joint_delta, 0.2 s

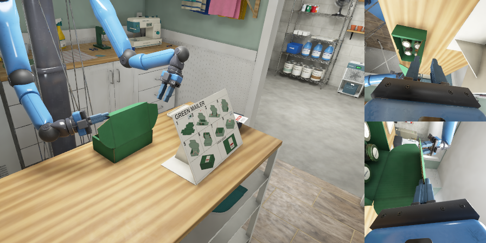R joints 6 4 69 107 -76 -40, 527 -52 201, 40 89 20, -38 -3 92, 2. L joints 15 26 85 34 -113 -88, 575 227 223, 4 -52 -85, 100 6 0, 30. Torso joints 818. Base. Camera 1361 -560 711, -56 67 -48, 74 67 8

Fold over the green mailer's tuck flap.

R495571332565406252498 L500500499500500500500 B500500500
